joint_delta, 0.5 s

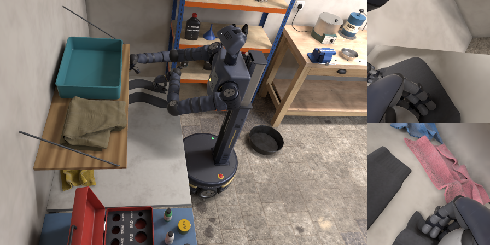R joints 57 29 -48 65 58 -61 -8, 700 -203 816, 1 -1 -100, 87 49 0, 28, tips 15 24 124, 21 66 126, 4 68 125, -13 68 122, -28 72 109. L joints 65 -6 -90 93 29 -78 68, 422 -213 817, 4 -2 -100, -84 54 -4, 32, tips 14 -21 125, 21 -67 126, 4 -67 125, -13 -67 122, -28 -68 109. Torso joints 630. Base. Camera 598 1382 2204, -17 -66 -73, -99 10 13

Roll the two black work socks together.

R490509501511501499502483t501507500i500488499m500490500r500490500l500491500 L499494500477498514493481t500490500i500511500m500510500r500509500l501510500 B500500500
